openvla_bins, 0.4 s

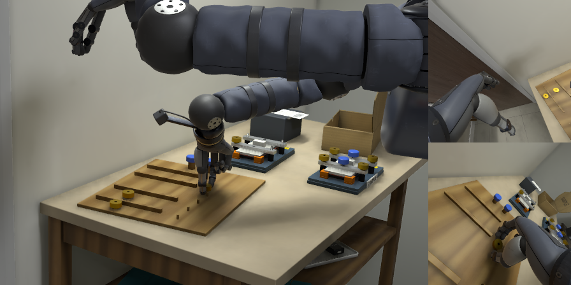R -20 94 1602, -6 96 29, 21 -27 94, 33, tips 15 23 124, 23 71 125, 6 71 125, -10 40 66, -21 39 60. L -177 -162 1262, -6 96 29, 95 14 -28, 96, tips 15 12 123, 21 -106 124, 4 -106 125, -13 -107 122, -28 -104 102. Base. Camera 578, 6 -96 -29

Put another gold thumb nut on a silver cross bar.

128 128 128 128 128 128 62 128 131 128 128 123 128 128 123 128 128 128 128 128 128 128 128 128 128 128 128 128 255 128 128 128 128 128 128 128 128 128 128 128 128 128 128 128 128 128 128
